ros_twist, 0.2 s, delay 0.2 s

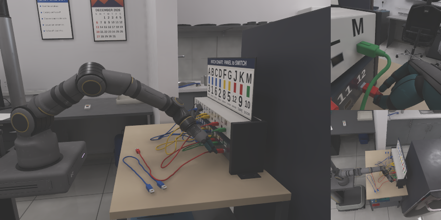R 680 -65 68, 61 1 -79, 1 -100 -1, 2, tips 13 28 105, 13 49 105, 6 37 62. Base. Camera 433 -774 394, 10 97 -23, 99 -11 -3

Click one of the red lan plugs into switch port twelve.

twist: {linear: {x: 0.007, y: -0.005, z: 0.002}, angular: {x: 0.00, y: 0.00, z: 0.00}}
gripper: {position: 0.000}
thumb: {thumb_x: 0.000, thumb_y: 0.006, thumb_z: 0.000}
index: {index_x: 0.000, index_y: 0.000, index_z: 0.000}
middle: {middle_x: 0.000, middle_y: 0.000, middle_z: 0.000}
cmd_vel: {linear: {x: 0.000, y: 0.000}, angular: {z: 0.00}}
